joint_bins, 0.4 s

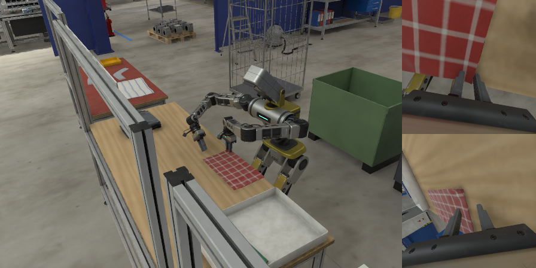R joints 57 75 -65 107 -61 63 24, 402 -233 843, 5 68 -73, -6 -73 -68, 36. L joints 94 -19 -102 91 -86 77 -75, 253 -162 814, 1 0 -100, -7 -100 0, 22. Torso joints 316. Base. Camera 1315 1221 1977, -45 -73 -51, -83 55 -6

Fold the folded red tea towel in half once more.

128 128 128 128 128 128 128 83 128 128 128 129 128 128 128 27 128 128 128 128
